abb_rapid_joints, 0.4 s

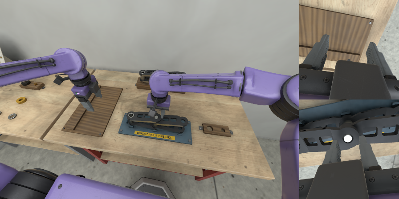R joints 116 10 68 96 -40 -86 99, 438 36 124, 0 0 -100, 4 -100 0, 38. L joints 170 62 17 121 -35 -96 -24, 410 329 187, 0 0 -100, -100 -3 0, 74. Torso joints 753. Base. Head 11 50. Camera 126 15 603, 63 12 -76, 19 -98 0
T_ROB_R: MoveAbsJ [116.0,10.5,67.8,95.7,-39.8,-85.6,98.8], vmax, fine, tool0;
T_ROB_R: g_MoveTo 38.1;
T_ROB_L: MoveAbsJ [169.5,62.3,16.5,121.1,-35.1,-95.9,-23.9], vmax, fine, tool0;
T_ROB_L: g_MoveTo 73.7;
Set_torso [753.0];
Set_base [0.0,0.0,0.0];
Set_head [10.7,49.8];

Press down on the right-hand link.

T_ROB_R: MoveAbsJ [122.5,22.5,68.8,106.1,-36.2,-90.0,98.9], vmax, fine, tool0;
T_ROB_L: MoveAbsJ [169.5,62.4,16.5,121.2,-35.3,-95.8,-23.9], vmax, fine, tool0;
Set_torso [754.0];
